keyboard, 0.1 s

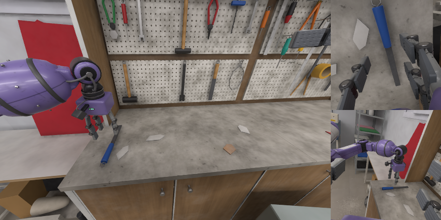R 168 -40 126, -97 7 25, 25 0 97, 128. L -251 300 372, -5 99 10, -100 -5 -7, 60. Camera 415, 0 48 88, 100 0 0

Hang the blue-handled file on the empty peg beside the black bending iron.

L> d1 f1 s2
